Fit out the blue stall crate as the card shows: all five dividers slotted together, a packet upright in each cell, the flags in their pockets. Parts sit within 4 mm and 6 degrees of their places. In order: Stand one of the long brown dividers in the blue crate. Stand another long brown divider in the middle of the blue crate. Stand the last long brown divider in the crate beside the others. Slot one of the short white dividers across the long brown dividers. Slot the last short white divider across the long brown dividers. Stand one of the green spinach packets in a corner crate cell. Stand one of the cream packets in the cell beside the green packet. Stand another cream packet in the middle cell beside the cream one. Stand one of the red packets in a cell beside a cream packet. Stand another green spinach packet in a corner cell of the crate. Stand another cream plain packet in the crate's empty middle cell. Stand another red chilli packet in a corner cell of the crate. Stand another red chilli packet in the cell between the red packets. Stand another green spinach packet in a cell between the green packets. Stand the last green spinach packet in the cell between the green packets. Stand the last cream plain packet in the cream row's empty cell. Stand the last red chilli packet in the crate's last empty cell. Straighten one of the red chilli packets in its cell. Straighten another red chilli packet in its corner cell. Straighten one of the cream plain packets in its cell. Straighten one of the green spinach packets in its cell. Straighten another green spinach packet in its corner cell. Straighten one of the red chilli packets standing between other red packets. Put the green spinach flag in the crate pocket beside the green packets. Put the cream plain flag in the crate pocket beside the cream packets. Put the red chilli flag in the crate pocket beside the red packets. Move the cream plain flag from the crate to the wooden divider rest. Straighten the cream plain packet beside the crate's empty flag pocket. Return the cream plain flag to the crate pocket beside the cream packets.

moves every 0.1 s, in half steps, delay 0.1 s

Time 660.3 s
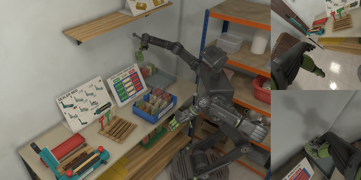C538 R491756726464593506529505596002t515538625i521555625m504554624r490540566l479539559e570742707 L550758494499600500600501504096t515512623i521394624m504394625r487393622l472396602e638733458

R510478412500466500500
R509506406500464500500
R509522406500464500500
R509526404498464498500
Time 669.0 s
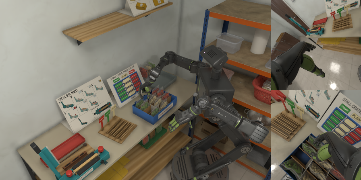C538 R501802622508593465412523541034t515523624i524571625m506571625r490540566l479539559e555756696 L550758493499600501600501504096t515512623i521394624m504394625r487393622l472396602e638733458

R514496607506530501500e557494549
R516498607506532501500
R516498607506532501500
R516498605506530501500
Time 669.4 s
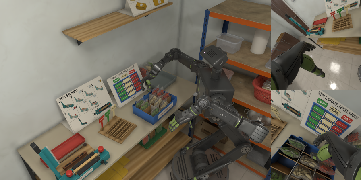C538 R504801646500595468424521562033t515523624i524571625m506571625r490540566l479539559e567755706 L550758494499600501600501504096t515512623i521394624m504394625r487393622l472396602e638733458

R516500605506530501500
R516498605506532501500
R514498605506532501500
R514498605506532501500
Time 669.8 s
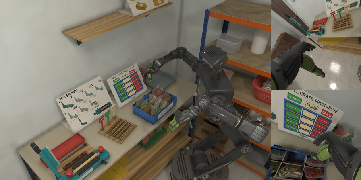C538 R507801669492596473441517579033t515523624i524571625m506571625r490540566l479539559e581755714 L550758494499600501600501504096t515512623i521394624m504394625r487393622l472396602e638733458

R513498603508530500500
R515498603508530500500
R515498603507532503500
R513498603507532503500
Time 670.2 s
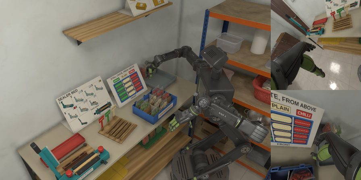C538 R510801692486597481461512591033t515523624i524571625m506571625r490540566l479539559e592756717 L550758494499600501600501504096t515512623i521394624m504394625r487393622l472396602e638733458

R513498603506530501500
R513498603508530500500
R513498603509532502500
R513498603507532503500
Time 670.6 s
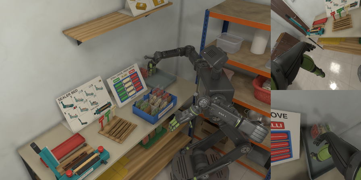C538 R513801716482598490483507598033t515523624i524571625m506571625r490540566l479539559e599756719 L550758494499600500600501504096t515512623i521394624m504394625r487393622l472396602e638733458

R513498603506532501500
R513498603508532500500
R513498601508530500500
R511498602509530502500
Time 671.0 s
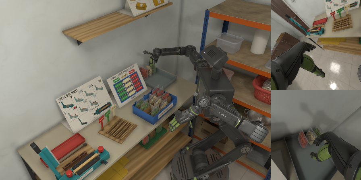C538 R516801739480598499508503600034t515523624i524571625m506571625r490540566l479539559e601756719 L550758494499600500600501504096t515512623i521394624m504394625r487393622l472396602e638733458

R511498602507532503500
R513498600507532503500e476496495 Le498500500
R511498592508528500500
R509496584508526500500
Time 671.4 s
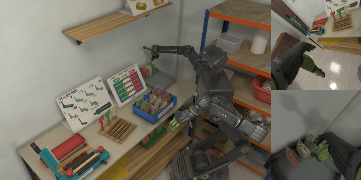C538 R519801762479597508531498595034t515523624i524571625m506571625r490540566l479539559e598756719 L550758494499600500600501504096t515512623i521394624m504394625r487393622l472396602e638733458

R508500568506522501500
R504502550504516501500
R501500526
R501498506502502502500
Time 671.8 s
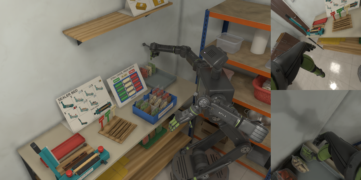C538 R521802777481597514544496590033t515523624i524571625m506571625r490540566l479539559e591756717 L550758494499600500600501504096t515512623i521394624m504394625r487393622l472396602e638733458

hold
hold
hold
hold
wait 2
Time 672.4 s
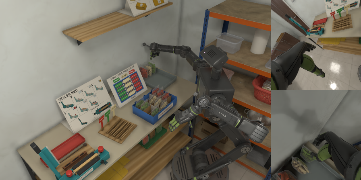C538 R521802777480597515544495590033t515523624i524571625m506571625r490540566l479539559e590756717 L550758494499600500600501504096t515512623i521394624m504394625r487393622l472396602e638733458

R497496496
R497496495
hold
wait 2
R497520496500502500500
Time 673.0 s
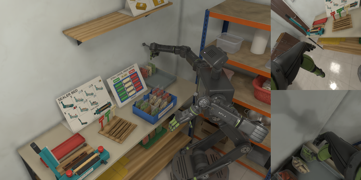C538 R521802776480597515544495590033t515523624i524571625m506571625r490540566l479539559e590756717 L550758494499600500600501504096t515512623i521394624m504394625r487393622l472396602e638733458

R494542493
R495554495
R500556498
R502550498
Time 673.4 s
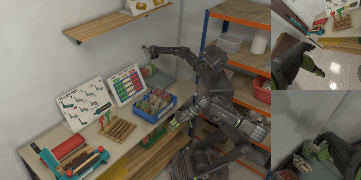C538 R520810776481597515545495589033t515523624i524571625m506571625r490540566l479539559e589758716 L550758494499600500600501504096t515512623i521394624m504394625r487393622l472396602e638733458

R500538498
R500518498
hold
hold
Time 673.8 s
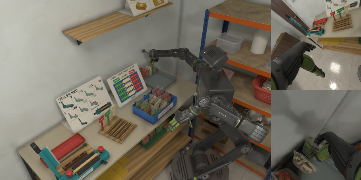C538 R520818776481597515545495589033t515523624i524571625m506571625r490540566l479539559e588760716 L550758494499600500600501504096t515512623i521394624m504394625r487393622l472396602e638733458

hold
hold
Rt500514501i498493501m497492502
Rt500518500m497492501
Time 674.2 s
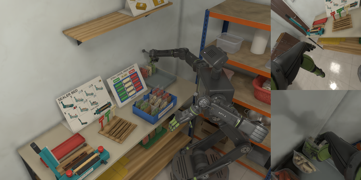C538 R520818776481597515545495589033t515523624i524571625m506571625r490540566l479539559e588760716 L550758494499600500600501504096t515512623i521394624m504394625r487393622l472396602e638733458

Rt500516499i498493500m498490500
Ri499491499m500488497
Ri499490499m501488497
Ri499490498
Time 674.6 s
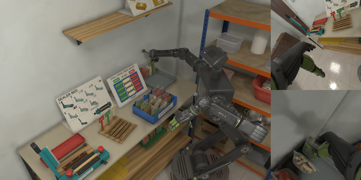C538 R520818776481597515545495589008t515538625i521562626m504559626r490540566l479539559e588760716 L550758494499600500600501504096t515512623i521394624m504394625r487393622l472396602e638733458

Ri499491498
Ri500493498
hold
Rm500498499
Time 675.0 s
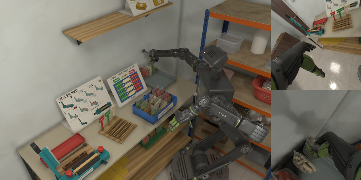C538 R520818776481597515545495589003t515537625i521555625m504554625r490540566l479539559e588760716 L550758494499600500600501504096t515512623i521394624m504394625r487393622l472396602e638733458

hold
hold
R500474498
R500448498
